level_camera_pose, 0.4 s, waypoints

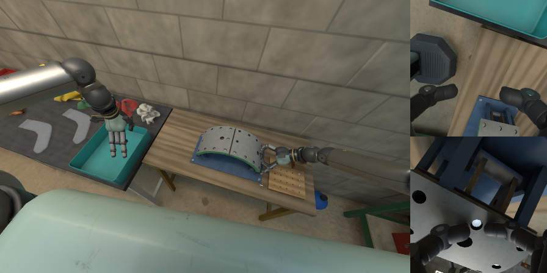R 301 737 361, -78 58 24, 8 46 -88, 14, tips 0 -19 128, 23 88 141, 0 13 130, -23 89 140. L -341 554 374, 1 100 0, 7 0 100, 45, tips 0 33 129, 23 -103 129, 0 -31 131, -23 -102 130. Base. Head 10 56. Camera 1649, 0 83 56, 100 0 0
R575684340422558524508546412014t500500500i500500500m500500500r500500500 L415639344501600500507500600045t500500500i500500500m500500500r500500500 B500500500 E500500

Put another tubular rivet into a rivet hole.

R579683339424560526504544410027t500494501i500508495m500508501r500507494 Lm500499501
